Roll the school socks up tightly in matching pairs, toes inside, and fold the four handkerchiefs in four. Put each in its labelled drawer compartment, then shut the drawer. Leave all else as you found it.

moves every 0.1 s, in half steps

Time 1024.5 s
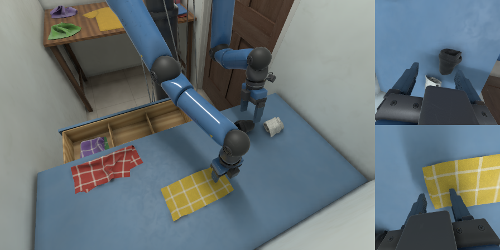C553 R536666315500600501411500454052e485593375 L568644371509596474469528591080e543622455

R504512491
R502514496
R502512496
R499508497
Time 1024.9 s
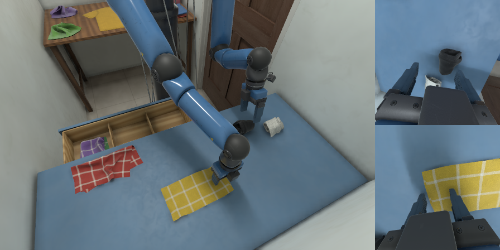C553 R536669314500600501411500454052e486589373 L568644371509596474469528591080e543622455

R500502500
hold
hold
R499500497
R497502497498498499500
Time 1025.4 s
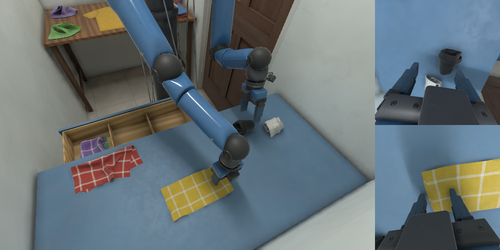C553 R536669314500600500411500454052e486589372 L568644371509596474469528591080e543622455

R498502495498496499500
R497504497499496502500
R498502495
R497502497500498500500
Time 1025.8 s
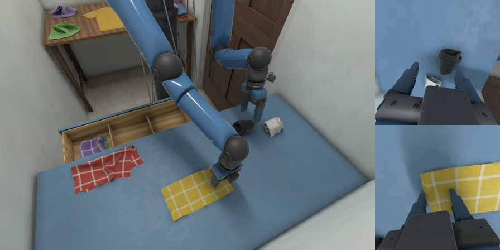C553 R536670313500600500412499452052e487588372 L568644371509596474469528591080e543622455

R499502497
R500500500500498500500
hold
hold
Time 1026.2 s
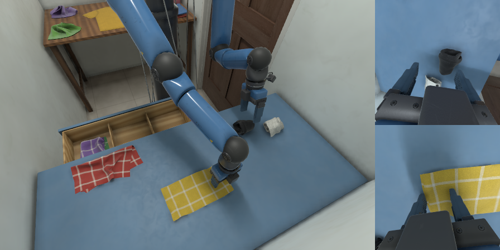C553 R536670313500600500413500451052e487588371 L568644371509596474469528591080e543622455

R500502500
R500506500
R500508500
R500506500
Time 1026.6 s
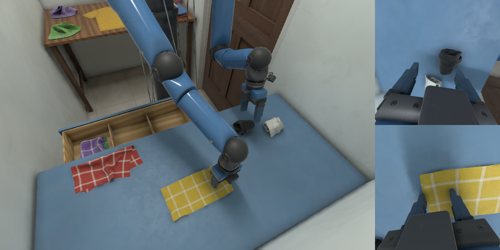C553 R536671313500600500413499451052e487587371 L568644371509596474469528591080e543622455

R500504500
R500504500
R500504500
R500504500
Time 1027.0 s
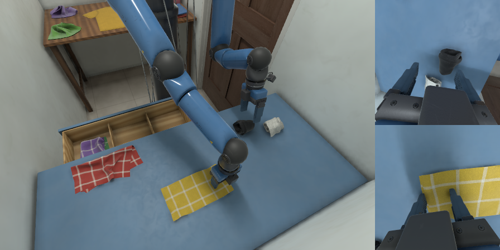C553 R536672313500600500413499451052e488585370 L568644371509596474469528591080e543622455

R499504502
R499506502
hold
hold
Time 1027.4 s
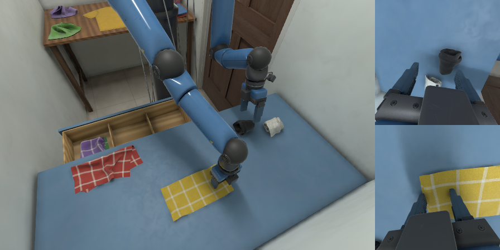C553 R536673313500600499413500451052e488584369 L568643371509596474469528591080e543622455

R499508502
hold
hold
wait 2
R497508501500500500493
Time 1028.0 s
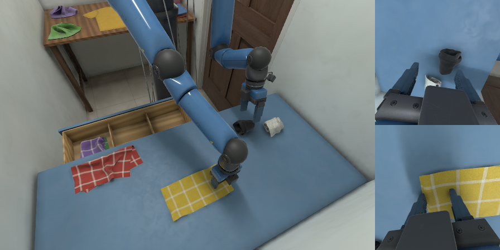C553 R536673312500600500413500451052e488584369 L568643371509596474469528591080e543622455

hold
hold
R499506502500500500504
hold
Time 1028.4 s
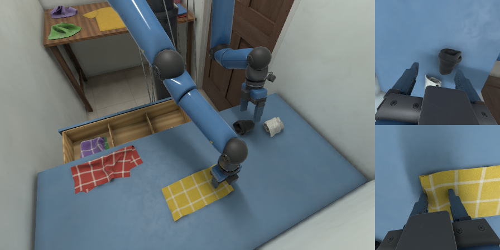C553 R536673312500600499413500451045e488585370 L568643371509596474469528591080e543622455

R499508502
R497508501500500500496
R496508500
R494508499500500500490
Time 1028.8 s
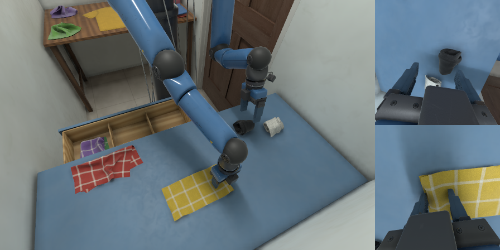C553 R536673312500600499413500451041e488585370 L568643371509596474469528591080e543622455

R494508499
R492508499
R492508499
R492508499
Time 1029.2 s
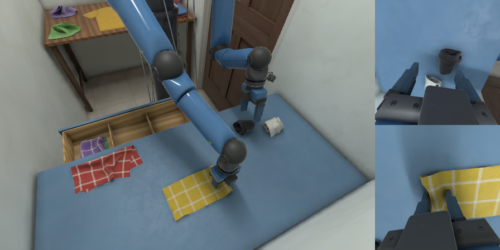C553 R535673312500600499413500451036e487586370 L568643371509596474468528591080e543622455

R494510499
hold
hold
R496510500500500500493
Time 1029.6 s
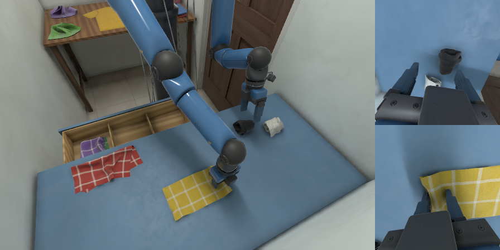C553 R535673312500600499413500451036e487585369 L568643371509596474469528591080e543622455

hold
hold
R495510502502500501490
R497510503502500501496
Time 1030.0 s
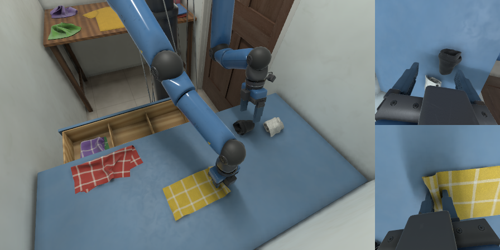C553 R534673311500600499413500451022e487585369 L568643371509596474469528591080e543622455

R497510503500500500504
R494510499500500500497
R492510499
R492510499500500500492
